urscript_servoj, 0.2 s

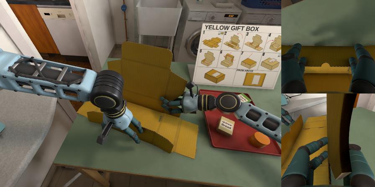R joints 41 63 -57 114 117 -31 39, 477 -82 74, 31 88 -37, 93 -37 -9, 0, tips 19 -5 129, 19 7 130, -19 7 131, -19 -6 130. L joints 112 36 -109 129 95 -73 -20, 349 75 68, 9 -3 -100, 34 94 0, 112, tips 19 66 132, 19 -66 131, -19 -62 132, -19 61 133. Torso joints 592. Base. Head 2 47. Camera 130 2 492, 68 3 -73, 4 -100 0
servoj([0.7113, 1.1056, -0.9892, 1.9907, 2.0505, -0.5422, 0.6857]) # right
rq_move(255) # right
set_thumb([0.019, -0.005, 0.129]) # right
set_index([0.019, 0.007, 0.130]) # right
set_middle([-0.019, 0.007, 0.131]) # right
set_ring([-0.019, -0.006, 0.130]) # right
servoj([1.9592, 0.6348, -1.9027, 2.2548, 1.6643, -1.2724, -0.3510]) # left
rq_move(0) # left
set_thumb([0.019, 0.066, 0.132]) # left
set_index([0.019, -0.066, 0.131]) # left
set_middle([-0.019, -0.062, 0.132]) # left
set_ring([-0.019, 0.061, 0.133]) # left
set_torso([0.592])
set_base([0.000, 0.000, 0.0000])
set_head([0.0377, 0.8213])

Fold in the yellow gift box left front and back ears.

servoj([0.7160, 1.0962, -1.0049, 1.9804, 2.0342, -0.5497, 0.6991]) # right
set_thumb([0.019, 0.016, 0.117]) # right
set_index([0.019, -0.025, 0.108]) # right
set_middle([-0.019, -0.026, 0.107]) # right
set_ring([-0.019, 0.025, 0.108]) # right
servoj([1.9832, 0.6832, -1.8852, 2.3101, 1.7182, -1.3023, -0.3404]) # left
set_index([0.019, -0.067, 0.132]) # left
set_middle([-0.019, -0.065, 0.131]) # left
set_ring([-0.019, 0.065, 0.132]) # left
set_torso([0.591])
set_base([0.000, 0.000, 0.0001])
